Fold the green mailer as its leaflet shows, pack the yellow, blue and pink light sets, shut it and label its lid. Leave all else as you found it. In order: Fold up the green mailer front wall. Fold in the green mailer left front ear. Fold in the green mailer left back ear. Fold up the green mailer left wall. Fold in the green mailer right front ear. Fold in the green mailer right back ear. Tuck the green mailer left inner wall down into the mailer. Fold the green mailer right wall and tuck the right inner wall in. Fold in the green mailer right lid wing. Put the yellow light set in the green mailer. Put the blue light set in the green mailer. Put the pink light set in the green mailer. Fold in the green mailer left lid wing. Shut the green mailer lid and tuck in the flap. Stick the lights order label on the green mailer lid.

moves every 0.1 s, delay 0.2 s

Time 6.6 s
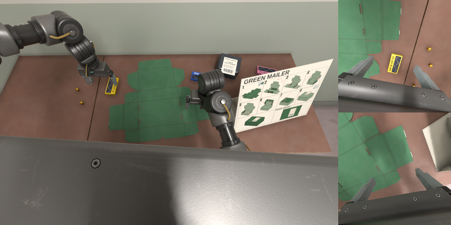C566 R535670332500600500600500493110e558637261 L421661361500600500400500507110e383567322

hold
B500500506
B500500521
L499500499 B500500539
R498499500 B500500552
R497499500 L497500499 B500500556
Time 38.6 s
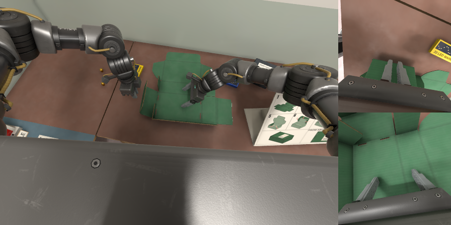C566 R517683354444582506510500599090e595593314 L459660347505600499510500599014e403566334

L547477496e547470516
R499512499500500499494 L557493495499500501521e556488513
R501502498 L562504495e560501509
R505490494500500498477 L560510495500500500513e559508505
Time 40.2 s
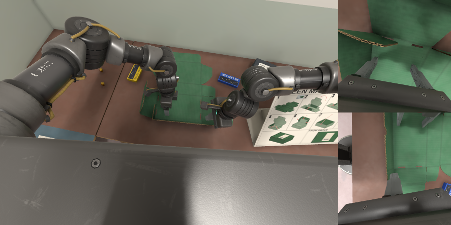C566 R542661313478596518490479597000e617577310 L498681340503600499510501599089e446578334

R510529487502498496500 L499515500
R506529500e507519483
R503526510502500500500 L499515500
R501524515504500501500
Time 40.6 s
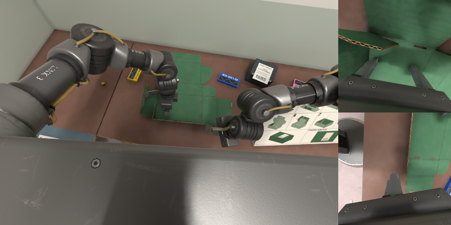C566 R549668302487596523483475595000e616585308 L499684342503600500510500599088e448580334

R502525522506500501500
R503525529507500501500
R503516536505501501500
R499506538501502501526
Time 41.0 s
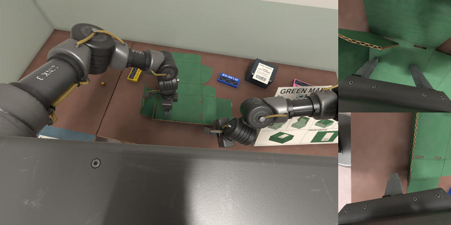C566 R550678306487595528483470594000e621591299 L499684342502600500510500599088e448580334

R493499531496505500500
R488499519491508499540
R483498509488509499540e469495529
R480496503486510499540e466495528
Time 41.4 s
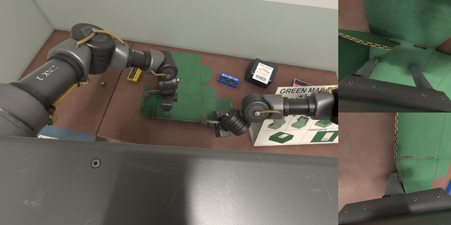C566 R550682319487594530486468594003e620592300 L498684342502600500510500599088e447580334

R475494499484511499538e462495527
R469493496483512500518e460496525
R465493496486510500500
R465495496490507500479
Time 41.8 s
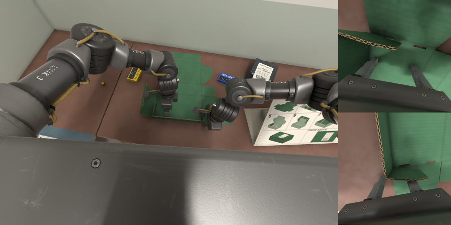C566 R542681320491599514499486599060e607591310 L498684342502600500510500599088e448580334

R471498500495504500500
R480500505498502500469
R487501509
R492501511500500500477
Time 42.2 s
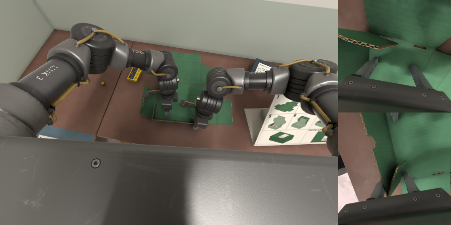C566 R529678318492600501510500599045e593591317 L499684342502600500510500599088e448580334

R494501507499499501500
hold
hold
hold
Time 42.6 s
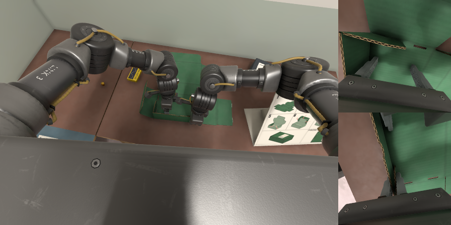C566 R526678321493600502512499599010e588590318 L498684341502600500511500599088e447580334

hold
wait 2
R499501502500500500500
hold
hold
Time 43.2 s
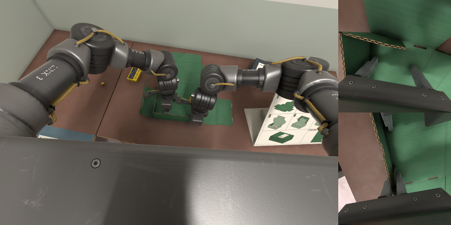C566 R526678321493600502512499599010e588590318 L498684341502600500511500599088e447580334

R499501502
R500501502500500500500
hold
hold
hold
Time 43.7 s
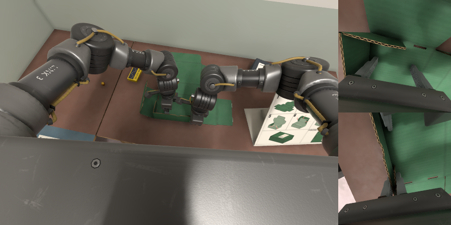C566 R527678322493600503512498599010e589590318 L498684341502600500511500599088e447580334

R500501503499500500525
hold
hold
hold
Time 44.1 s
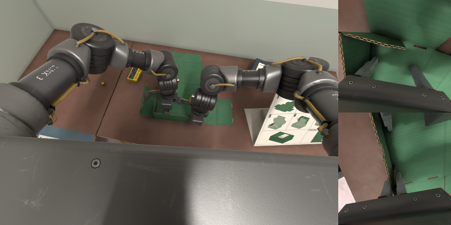C566 R527678322493600503512497599017e589590318 L499684342502600500511500599088e448580334

R500500502499499500524
R497493503497498502500
R496483505e499481510
R497468506e497461519
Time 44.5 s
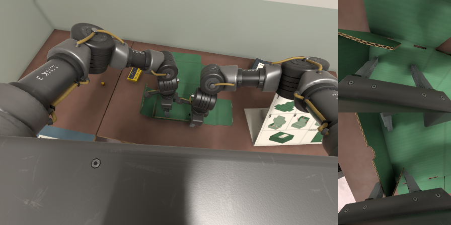C566 R527678322493600503512498599056e589590318 L499684342502600500511500599088e448580334

R503459509499500499488e499452521
R517465522499500498500e508458513
R532478536499500496463e516466506
R541491545499500495500e517474502
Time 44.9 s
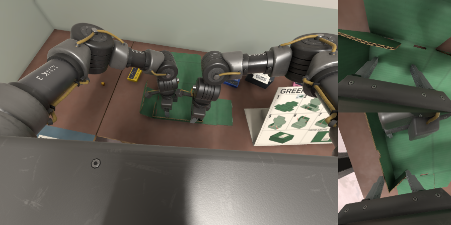C566 R527664324492600501510500599053e589578324 L499684342502600500511500599088e448580334

R544501547499501495474e516483499
R545511546499501496500
R545519543499500497491
R545527540
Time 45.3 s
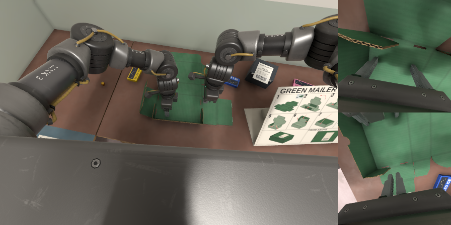C566 R543661341499600500511500599005e595567325 L498684341502600500511500599088e447580334

R544531537
R540533534
R533532529
R519531519
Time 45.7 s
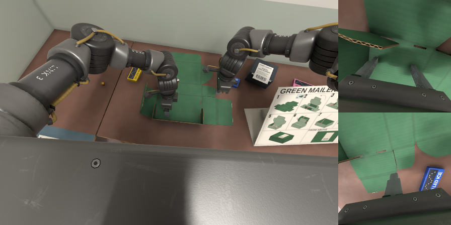C566 R560671355500600499511501599000e599569323 L498684341502600500511500599088e447580334

R507528510
R499523504
R497517502
R493510502
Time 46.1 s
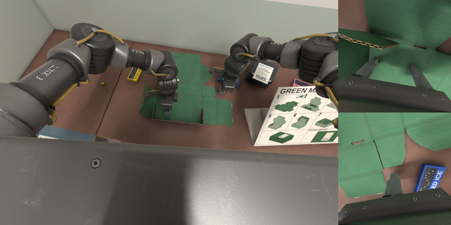C566 R568682362500600500511500599000e596576322 L499684341502600500511500599088e448580334

R490504503
R486503504
R485503504
hold
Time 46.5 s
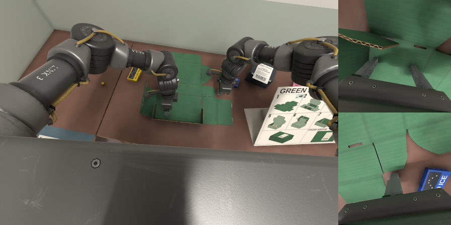C566 R565685362501600500511500599000e593579323 L498684342502600500511500599088e447580334

hold
hold
R493500503
R492496503
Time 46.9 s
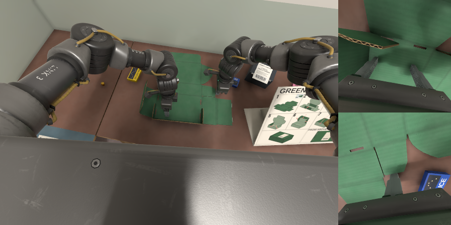C566 R563685362502600500511500599000e590579323 L498684342502600500511500599088e447580334

R491491503e502490503
R490487503
R488483503
R484480503
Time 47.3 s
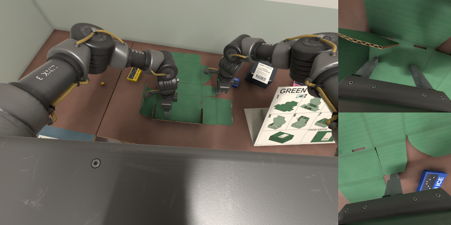C566 R563682362502600500511500599000e590577324 L498684342502600500510500599088e447580334

R476479504
R468481505
R463488506
R461496506500500502500
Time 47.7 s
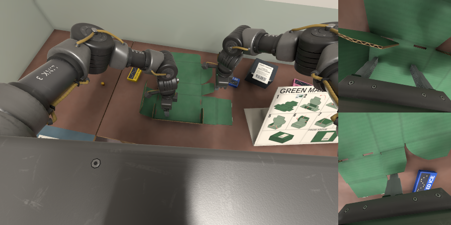C566 R557673363502600500511500599000e591572325 L498684342502600500510500599088e447580334

R462502506500500505500
R463506506500500509500
R465514506501500511500
R469521506501500511500
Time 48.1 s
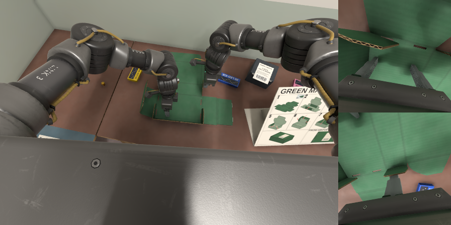C566 R543671364497600500511500599000e583571327 L499684341502600500511500599088e448580334

R477524505501500510500
R485523504501500508500
R493518503500500505500
R496512502
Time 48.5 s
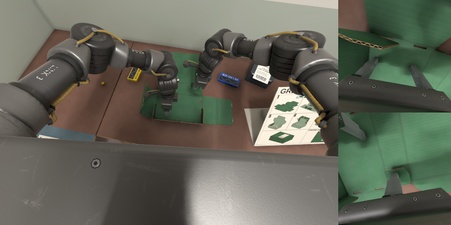C566 R532678366483599502511500599000e579578326 L499684341502600500510500599088e448580334

R499507502
hold
hold
hold
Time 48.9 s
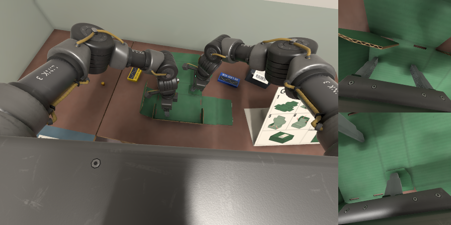C566 R530682366480598502511500599000e577582325 L499684342502600500510500599088e448580334

hold
R505493503500500496521
R510485503499500493540e499482507
R514481503499500493540
R515483501499500494540
R518487500499500496540
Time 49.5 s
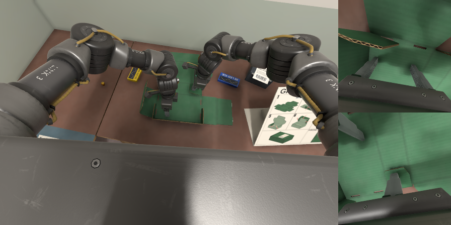C566 R532679366485599502511499599002e578579326 L498684342502600500510500599088e448580334

R518491500499500497540
R518498499499500495540
R517503498499500493540
R513510498498500493532
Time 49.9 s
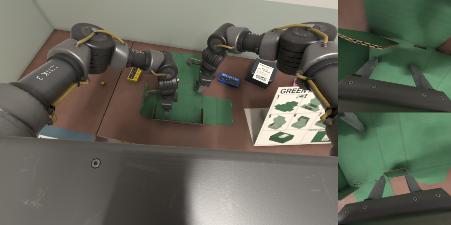C566 R539672365491600501511500599059e582573327 L499684342502600500510500599088e448580334

R509514499498500495500
R505512500499500497500
hold
hold
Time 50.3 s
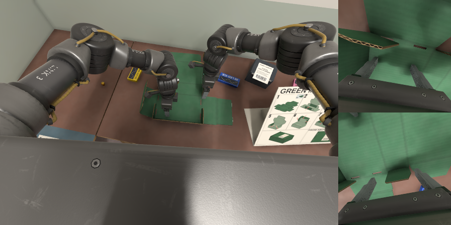C566 R544675363499600500511500599106e581574327 L499684342502600500510500599088e448580334

hold
hold
hold
R500503504
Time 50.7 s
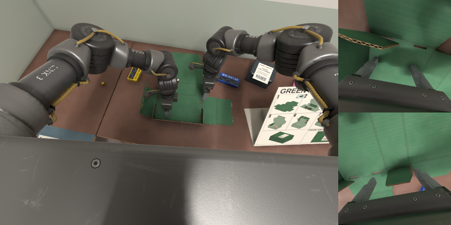C566 R544676363501600500511500599106e580574327 L499684342502600500510500599088e448580334

R500504505
hold
hold
hold
R500502497
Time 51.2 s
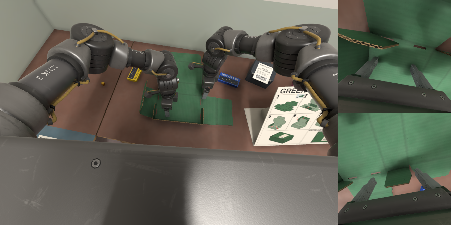C566 R544676364501600500511500599106e579575327 L499684342502600500510500599088e448580334

R499501491
R498500488499500500500
R497498488498500500500
R497493486495500501500
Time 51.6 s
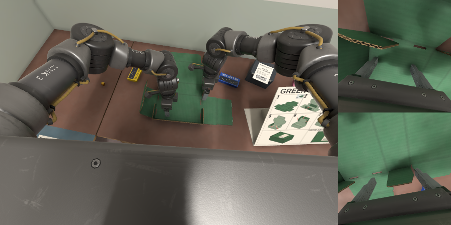C566 R544676362501600500511500599106e581575327 L499684342502600500510500599088e448580334

R497488482492500501500
R498486479491499501500
R501502503500500500500 L500501502500500500500
hold
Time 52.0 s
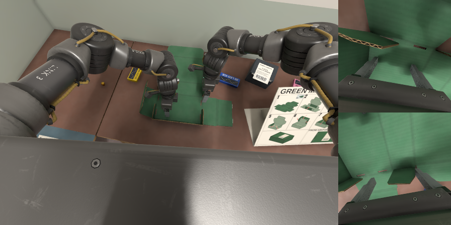C566 R543672357500600497512503599107e584573327 L499684341502600500511500599089e448580334

L501501502500500500500
hold
hold
R502505501501503500500 L500504500
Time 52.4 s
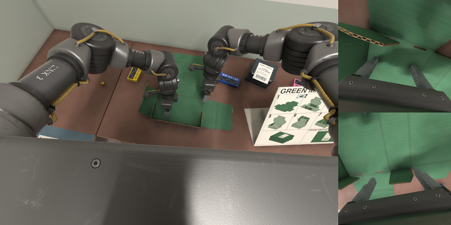C566 R543672357500600498511502599106e584573326 L499684341501600500511500599089e448580334

R504509502503506500500 L499506499
R505513502502506500500 L499507500
R503513501
R500508498
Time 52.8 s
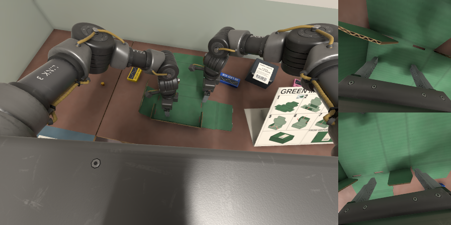C566 R544674358500600499515501599106e585574326 L499684341502600500512500599089e448580333

R499500496499501500500
R499495494498501500500
R499493493498500500500
R498493492497500501500
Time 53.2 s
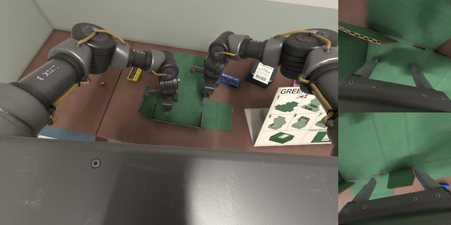C566 R545677357500600499519501598106e585576325 L499684341502600500512500599089e448580333

R497493491496500501500
R497492489496499501500 L499507500
R497492489496499501500
R499496492
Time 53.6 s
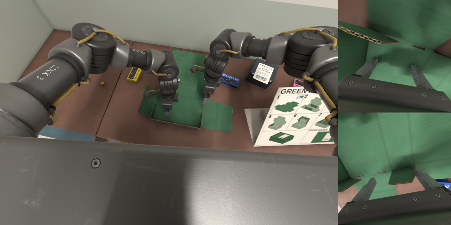C566 R544673354499600496519504598107e587574325 L499684341501600500512500599089e448580333

R500500496497500500500
hold
hold
R501508501502502500500 L499509501
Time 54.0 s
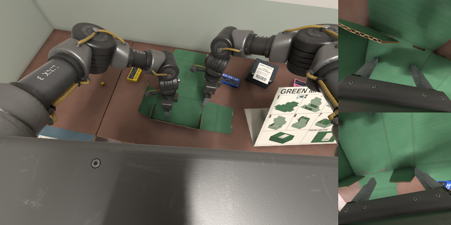C566 R544671352499600494519506598107e588573325 L499684341501600500513500599089e448580333

R504515504505505499500 L499511501
R505519505505504499500 L499512501
R503519505503502499500
R500512501
